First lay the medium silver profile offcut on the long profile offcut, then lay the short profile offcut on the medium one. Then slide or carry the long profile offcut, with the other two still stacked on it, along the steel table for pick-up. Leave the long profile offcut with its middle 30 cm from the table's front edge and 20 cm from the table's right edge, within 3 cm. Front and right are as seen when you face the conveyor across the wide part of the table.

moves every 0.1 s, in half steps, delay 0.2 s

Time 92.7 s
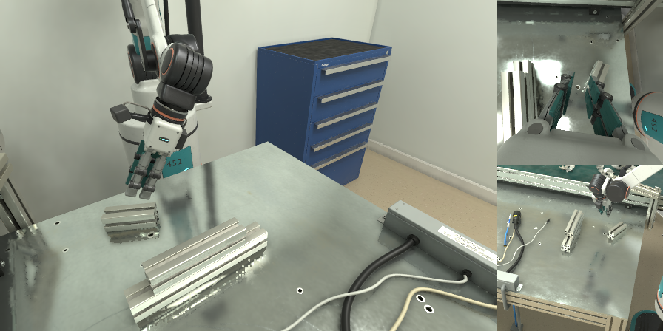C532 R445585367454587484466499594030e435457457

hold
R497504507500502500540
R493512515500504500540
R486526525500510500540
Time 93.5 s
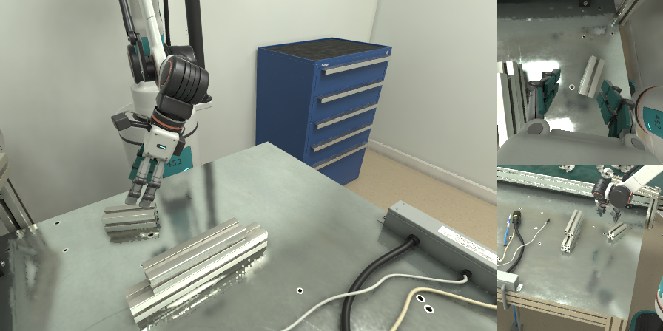C532 R442591372454588487472500596081e436457455

R487524524500510500500
R493514515
R496504508
hold
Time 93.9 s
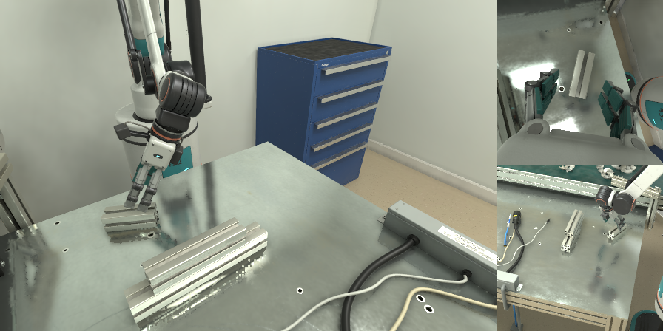C532 R438599379452587492484501599086e438460450

R498498504500502500500
hold
R500498500
hold
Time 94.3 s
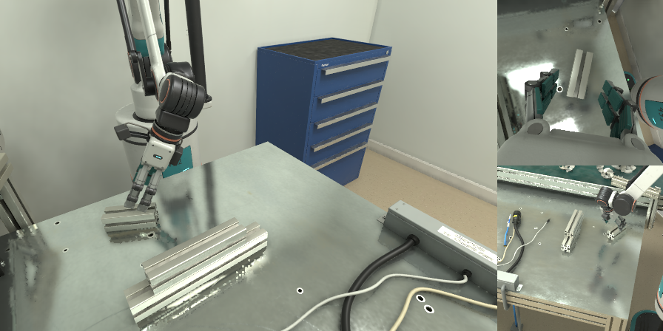C532 R438600380452587492485500599086e438460450

hold
R494504502
R490514500
R483530497
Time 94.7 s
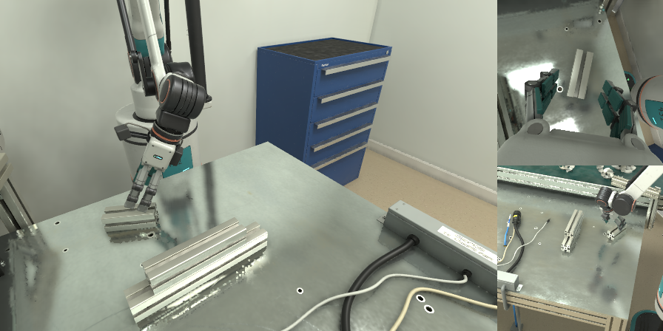C532 R438600380452587492485500599086e438460450

R478540496
R473544497
R474540498500500500489
R480534499
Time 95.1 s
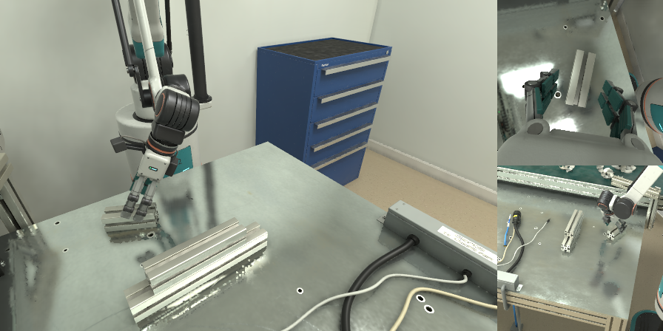C532 R434608379452587492485500599086e439463444

R486526500502500499478
R490516500
R493506500500500500460
R496502501498500501466
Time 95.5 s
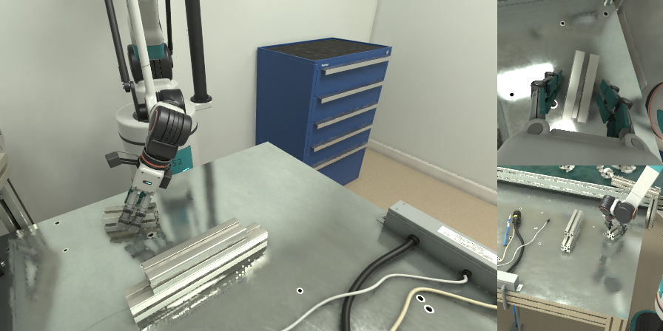C532 R430615379452587493485500599076e440468436

hold
hold
R502490499
R507478495500500500500
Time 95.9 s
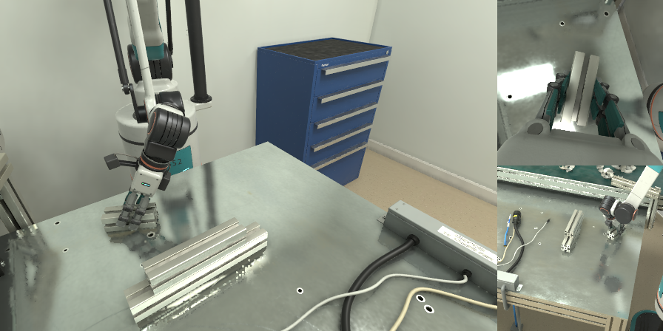C532 R429616378452587492485500599045e440469435

R513458491500498500500
R520438486500494500500
R528422481500488500500
R534414476498482501500
